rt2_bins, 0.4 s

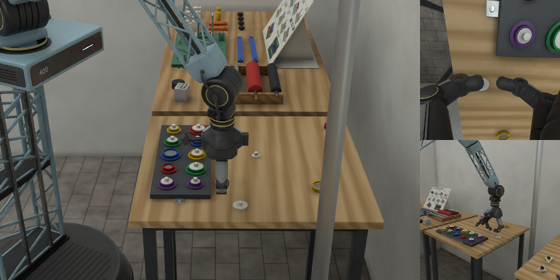R 730 -73 60, -3 6 -100, -43 90 7, 19, tips 0 -22 158, 30 124 157, 0 20 161, -30 123 159. Camera 1299 -1281 934, -39 78 -49, 90 44 0

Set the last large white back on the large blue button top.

0 162 134 102 128 128 128 224 128 128 128 128 128 128 128 128 128 128 128 128
